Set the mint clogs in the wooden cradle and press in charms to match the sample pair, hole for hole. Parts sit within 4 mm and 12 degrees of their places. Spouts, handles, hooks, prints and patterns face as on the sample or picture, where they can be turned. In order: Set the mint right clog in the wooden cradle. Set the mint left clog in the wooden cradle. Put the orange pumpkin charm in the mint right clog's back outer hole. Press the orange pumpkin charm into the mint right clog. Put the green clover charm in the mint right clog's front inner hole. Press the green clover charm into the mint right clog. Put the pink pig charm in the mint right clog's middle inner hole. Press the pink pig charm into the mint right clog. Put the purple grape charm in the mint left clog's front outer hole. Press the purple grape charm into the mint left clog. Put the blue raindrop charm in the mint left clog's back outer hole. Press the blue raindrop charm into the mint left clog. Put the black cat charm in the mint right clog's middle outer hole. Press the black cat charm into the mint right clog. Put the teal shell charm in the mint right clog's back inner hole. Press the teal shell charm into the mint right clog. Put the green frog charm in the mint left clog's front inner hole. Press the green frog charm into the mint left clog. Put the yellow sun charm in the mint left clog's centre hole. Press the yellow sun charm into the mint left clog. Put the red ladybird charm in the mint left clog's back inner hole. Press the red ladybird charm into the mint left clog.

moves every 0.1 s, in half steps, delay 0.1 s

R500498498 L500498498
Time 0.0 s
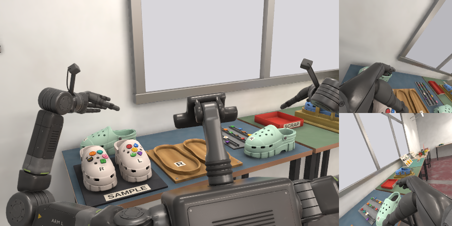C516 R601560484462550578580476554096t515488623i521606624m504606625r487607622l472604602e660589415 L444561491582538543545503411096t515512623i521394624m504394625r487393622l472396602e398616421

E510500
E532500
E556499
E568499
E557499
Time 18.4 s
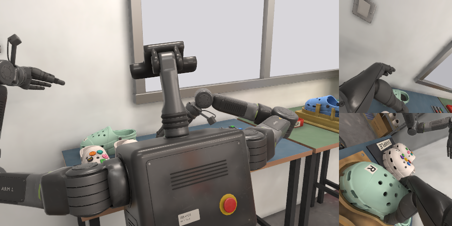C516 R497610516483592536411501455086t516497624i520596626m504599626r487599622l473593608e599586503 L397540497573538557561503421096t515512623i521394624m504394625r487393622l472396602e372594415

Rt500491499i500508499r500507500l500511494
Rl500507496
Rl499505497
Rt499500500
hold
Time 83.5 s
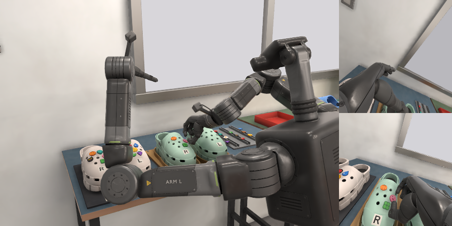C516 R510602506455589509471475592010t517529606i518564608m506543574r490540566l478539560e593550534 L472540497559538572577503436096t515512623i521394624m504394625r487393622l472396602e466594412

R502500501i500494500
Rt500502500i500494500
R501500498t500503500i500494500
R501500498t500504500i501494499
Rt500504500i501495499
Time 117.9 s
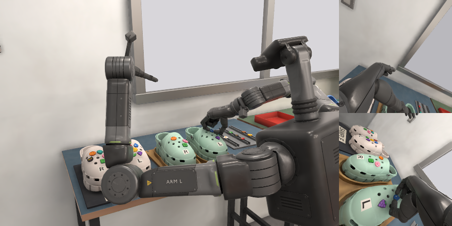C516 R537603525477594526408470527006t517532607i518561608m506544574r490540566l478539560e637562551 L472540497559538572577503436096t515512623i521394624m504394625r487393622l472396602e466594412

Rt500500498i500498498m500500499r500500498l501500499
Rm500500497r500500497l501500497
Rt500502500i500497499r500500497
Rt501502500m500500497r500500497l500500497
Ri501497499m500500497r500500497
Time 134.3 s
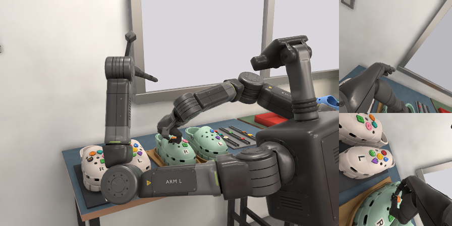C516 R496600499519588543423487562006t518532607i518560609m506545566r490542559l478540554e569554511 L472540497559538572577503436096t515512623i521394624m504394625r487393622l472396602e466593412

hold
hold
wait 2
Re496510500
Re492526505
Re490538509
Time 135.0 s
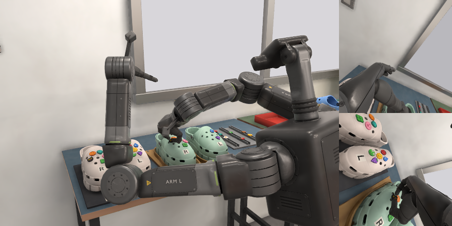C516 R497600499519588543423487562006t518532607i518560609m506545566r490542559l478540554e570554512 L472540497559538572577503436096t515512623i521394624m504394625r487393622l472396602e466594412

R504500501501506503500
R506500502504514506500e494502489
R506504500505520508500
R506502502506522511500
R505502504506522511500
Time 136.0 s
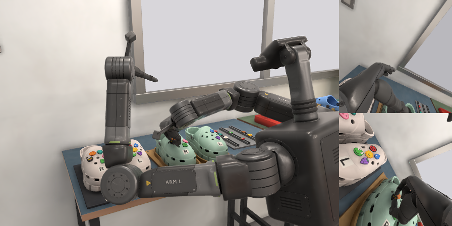C516 R498602500520588543443475578006t518532607i518560609m506545566r490542559l478540554e565562509 L472540497559538572577503436096t515512623i521394624m504394625r487393622l472396602e466594412

R507510505
hold
hold
hold
Rt500501499
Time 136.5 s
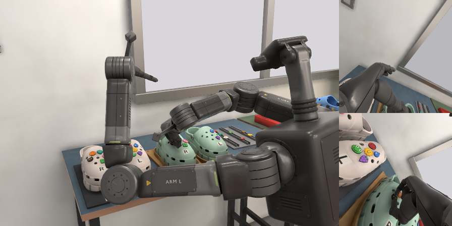C516 R498604501520588543444474579006t518532607i518560609m506545566r490542559l478540554e565563509 L472540497559538572577503436096t515512623i521394624m504394625r487393622l472396602e466594412

Ri501498499
Rt500499500i500501500
hold
Rt500498500i499502500
Rt500494500i499507499m500499503r500500502l500500502
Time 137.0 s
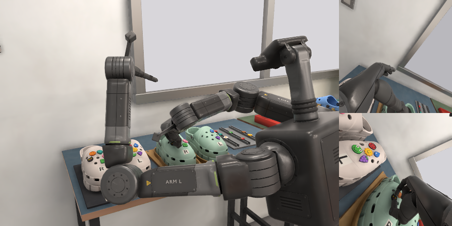C516 R498604501520588543444474579007t518531607i518561609m506545566r490542559l478540554e565563509 L472540497559538572577503436096t515512623i521394624m504394625r487393622l472396602e466594412

Rt500495500m500499505r500498503l500499504
Rt500497500m500500505r500498504
Rm500500504r500498503l501499503
R503496499m500500503r500500502
R501492498r500500502
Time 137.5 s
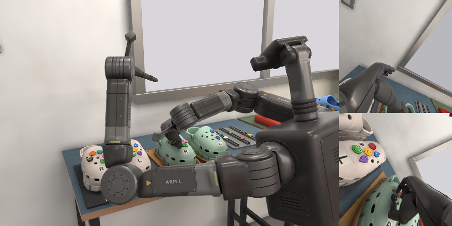C516 R498604501520588543444474579015t518526607i517568608m506544573r490540564l479539558e565563509 L472540497559538572577503436096t515512623i521394624m504394625r487393622l472396602e466594412

Rl500500501
hold
hold
R503496499499492497500t500502500i500498500
R503494499497482492500t500505500i501495500
R503494499495478490500
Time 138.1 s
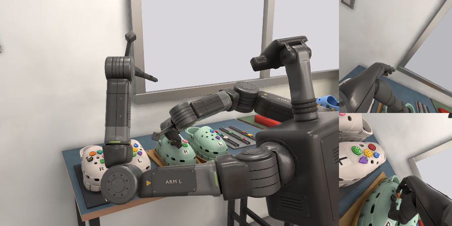C516 R498603501520588543443474578014t518526606i517567608m506544574r490540566l479539560e565562509 L472540497559538572577503436096t515512623i521394624m504394625r487393622l472396602e466594412

R502496501494478489500i501495500
R502498501494476489500t500502500i500495500
R502498501495476490500i500495500e511492515
R502498501495476490500t500502500i500495500
R503498499495478490500t500503500i501495500
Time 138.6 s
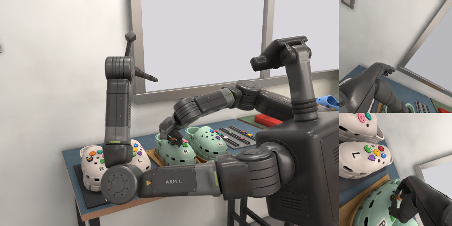C516 R498603501519588543427484567005t518532607i518560608m506544574r490540566l479539560e568561514 L472540497559538572577503436096t515512623i521394624m504394625r487393622l472396602e466594412

R502498501494478489500t500504500i501495500
R502498501494476489500t500504500i501495500
R502498501495476490500t500503500i500496500
R504498501495478490500t500503500
R504500500497486492500t500503500
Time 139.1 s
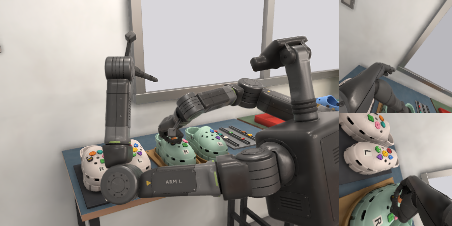C516 R497603501519588543415493552000t518537607i519552608m506544574r490540566l479539560e571561518 L472540497559538572577503436096t515512623i521394624m504394625r487393622l472396602e466594412

R504502501t500504500
R504504501t500505499
R505506504t500503498i501496498
R506512507i501497498m500500498r500501498l500501498
R508522512t501505496i501493496m500500497
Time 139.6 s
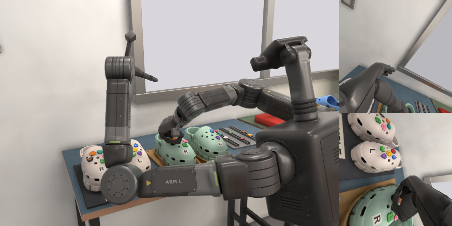C516 R498604501520588543411497546000t517540607i519552608m506544574r490540566l479539560e572561519 L472540497559538572577503436096t515512623i521394624m504394625r487393622l472396602e466594412

R509528514t503514491i503486491m500500497r500500497l501500497
R511532515t504522485i505481485m500500497r500500497l501501498
R509532514i504480485m500500497r500500497l501501498
R508530512m500500497r500500497l500500498
R502514505m500500497r500500497l500500498
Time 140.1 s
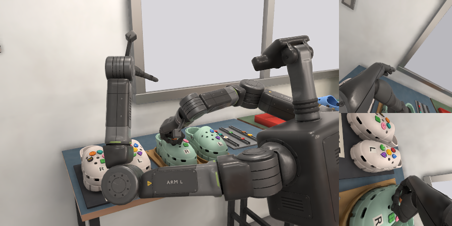C516 R498605502518588543411495546000t517540604i520550606m507544569r490541561l479540556e573562521 L472540496558538572577503436096t515512623i521394624m504394625r487393622l472396602e466594412

R499500497i504480486m500500497l500500498
R499496497m500500497r500501497l500501498
Rt504522485i504481485m500500497l500501498
Rt504523484m500501498l500501498
Ri504481484m500501498r499501499
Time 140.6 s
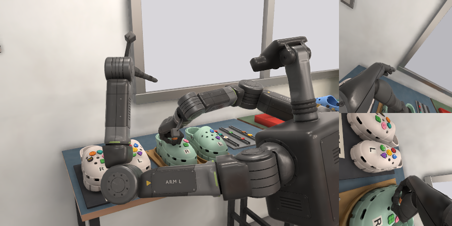C516 R498604502520588543411497546000t517540606i520549607m507544564r491541557l478541552e572562520 L472540498559538571577503436096t515512623i521394624m504394625r487393622l472396602e466594412

hold
Rt504521485i504482485r499502499
Ri504482486r500501500
Ri504482485m500500501
Ri504482486
Rt503518488i503485488m500501498r500501498l500501499
Rt503513491i503489491l500501498
Rt502509494i502493494m500501497r500501498
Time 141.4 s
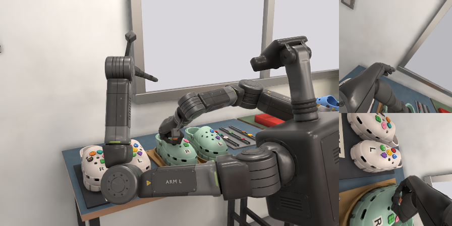C516 R498604502520588543412497546000t517541606i520550607m507545562r490543555l478542551e572562520 L472540497559538572577503436096t515512623i521394624m504394625r487393622l472396602e466594412

Rt501505496i501496497m500501498r500501498l500501498
R501494496t501503497i501498498m500500499
R499478491t501495501i500506500m500498504r500498502l500499501e497480486
R500460489498496499500t500486501i499517502m500497510r500497506l501497507e506458485
R507440498496488500500t499483502i498521502r500497511l502496510e525444501
R523438518492478499500t499487500i498514500m500500506l501498508e546452531
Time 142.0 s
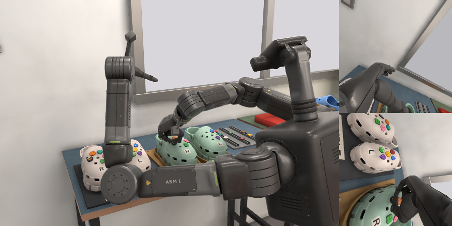C516 R497601501520588543411498546001t517535606i519558607m507544564r490542556l478541551e572558518 L472540497559538572577503436096t515512623i521394624m504394625r487393622l472396602e466594412

R544450547487470499500m500500506e572476569
R558472572484464498500t500499500i499501500r500500502l500500502e592504594
R569494589482462497500i499500500r500500502e604528602
R571502594482462497500e611542596
R575510595484462498500i500499500e615550585
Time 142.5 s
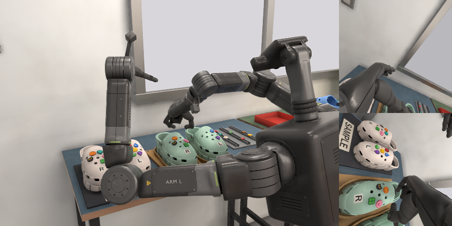C516 R506592512511592537403502523020t517523607i517572608m507543574r490540565l479539560e590554534 L472540497559538572577503436096t515512623i521394624m504394625r487393622l472396602e466594412

R575514595484462498500e616558573
R576520598484462498500t500501500i500499500e612560559
R573524599484464498500i500499500e605562545
R573526599484464498500e597560533
R573528599484464496500e588558523
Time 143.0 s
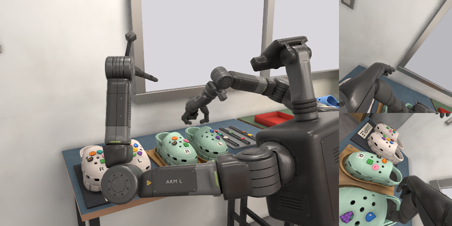C516 R523596535502596526400505492018t517523607i517570608m507543574r490540566l479539560e618567550 L472540497559538572577503436096t515512623i521394624m504394625r487393622l472396602e466594412

R573530599484464496500e571552515
R571532598484462498500e557548509
R571534598484462498500e543544504
R570538596486462499500e527538502
R569542593486462497500e508532501
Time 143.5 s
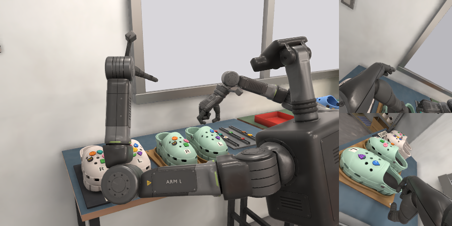C516 R540604558498599513408503462018t517524607i517570608m507543574r490540566l479539560e635579554 L472540497559538572577503436096t515512623i521394624m504394625r487393622l472396602e466594412

R565548587486464497500e493530502
R553550574488468498500e480524501
R539552554490474498500e474520501
R523544530494482500500
R510532513496490499500
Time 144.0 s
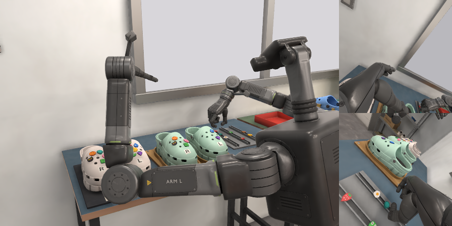C516 R554616577498600501421499438018t517524607i517570608m507543574r490540566l479539560e634586554 L472540497559538572577503436096t515512623i521394624m504394625r487393622l472396602e466594412

R504516501
hold
hold
hold
hold
hold
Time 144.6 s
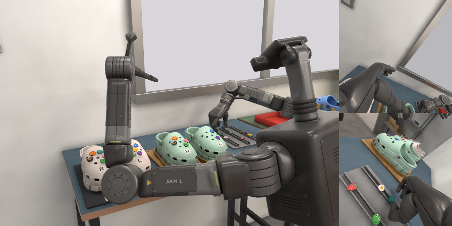C516 R555620578499600499424498435018t517524607i517570608m507543574r490540566l479539560e633588554 L472540497559538572577503436096t515512623i521394624m504394625r487393622l472396602e466594412

hold
R501498498
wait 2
R501510498500496500500
R501520498500494500500
R501526498500494500500
R503522499
R503514499500498500500
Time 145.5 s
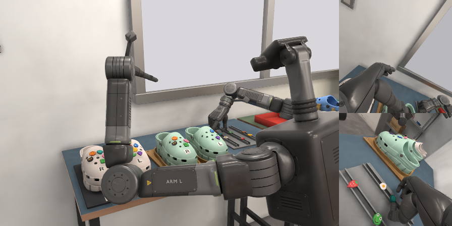C516 R554624578499600499426498432018t517524607i517570608m507543574r490540566l479539560e632589554 L472540497559538572577503436096t515512623i521394624m504394625r487393622l472396602e466594412

hold
hold
hold
R503496497t501504500i501495500
hold
Rt500504500i500495500
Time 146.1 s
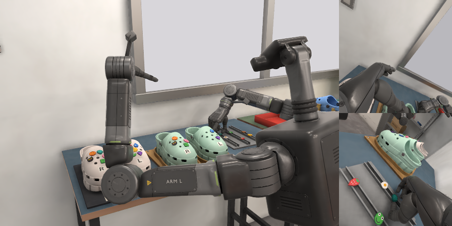C516 R555626578499600499427498432014t517526607i518567608m507543574r490540566l479539560e632590554 L472540497559538572577503436096t515512623i521394624m504394625r487393622l472396602e466594412

Ri500495500
Rt500502500i500495500
Rt500502500i500495500
Rt501503500i501495500
Rt500501499i500498499r500500499l500500499
